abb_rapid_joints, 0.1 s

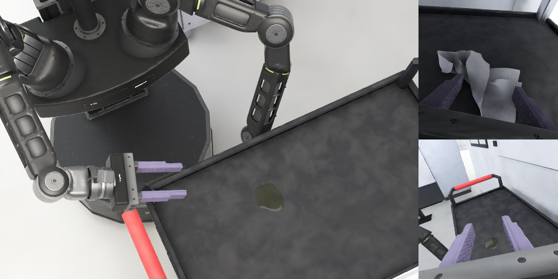R joints -36 24 -38 90 68 67 77, 592 18 1165, 25 89 -38, 96 -27 0, 49. L joints 56 83 24 92 -41 -30 132, 597 247 553, 78 -22 -58, -31 -95 -6, 86. Torso joints 517. Camera 1101 -72 2539, -38 13 -92, 42 91 -5
T_ROB_R: MoveAbsJ [-36.1,24.1,-38.4,90.3,68.0,66.6,77.1], vmax, fine, tool0;
T_ROB_R: g_MoveTo 49.1;
T_ROB_L: MoveAbsJ [56.1,83.5,23.9,91.8,-40.9,-30.3,132.5], vmax, fine, tool0;
T_ROB_L: g_MoveTo 86.1;
Set_torso [517.3];

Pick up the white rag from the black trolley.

T_ROB_R: MoveAbsJ [-36.1,24.2,-38.4,90.3,68.0,66.7,77.1], vmax, fine, tool0;
T_ROB_L: MoveAbsJ [55.4,86.1,24.3,87.9,-41.9,-29.1,133.1], vmax, fine, tool0;
T_ROB_L: g_MoveTo 89.1;
